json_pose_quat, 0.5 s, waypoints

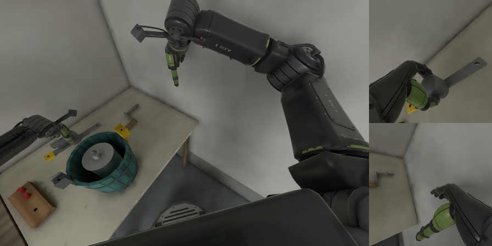R 555 -73 1150, 0 -1 -100, 100 0 0, 96, tips 15 -12 123, 21 106 124, 4 106 125, -13 107 122, -28 104 102. L 568 469 866, 0 1 -100, -81 -59 0, 47, tips 14 -16 124, 24 -79 125, 6 -77 125, -9 -41 57, -21 -41 51. Base. Camera 99 -13 1433, 60 -13 -79, -22 -98 0
{"right": {"position": [0.555, -0.073, 1.150], "rotation": [0.004, 0.707, 0.707, -0.003], "gripper": 0.096, "thumb": [0.015, -0.012, 0.123], "index": [0.021, 0.106, 0.124], "middle": [0.004, 0.106, 0.125], "ring": [-0.013, 0.107, 0.122], "little": [-0.028, 0.104, 0.102]}, "left": {"position": [0.568, 0.469, 0.866], "rotation": [0.002, -0.892, 0.452, 0.002], "gripper": 0.047, "thumb": [0.014, -0.016, 0.124], "index": [0.024, -0.079, 0.125], "middle": [0.006, -0.077, 0.125], "ring": [-0.009, -0.041, 0.057], "little": [-0.021, -0.041, 0.051]}, "base": [0.000, 0.000, 0.000]}

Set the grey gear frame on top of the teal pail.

{"right": {"rotation": [0.004, 0.707, 0.707, -0.002]}, "left": {"position": [0.539, 0.434, 0.981], "rotation": [0.000, -0.755, 0.656, 0.001], "gripper": 0.032, "thumb": [0.019, -0.054, 0.112], "index": [0.022, -0.057, 0.121], "middle": [0.006, -0.059, 0.120], "ring": [-0.010, -0.043, 0.056]}}
